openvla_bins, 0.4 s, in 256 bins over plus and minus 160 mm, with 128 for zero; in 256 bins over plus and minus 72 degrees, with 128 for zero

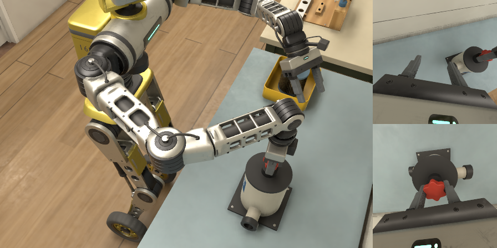R 234 107 1066, 0 62 79, 33 -74 58, 44. L 360 -89 1126, 36 90 24, -84 43 -34, 66. Base. Camera 1114, 0 -62 -78

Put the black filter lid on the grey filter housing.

128 129 128 129 179 192 78 128 128 128 128 128 128 154 128 128 128
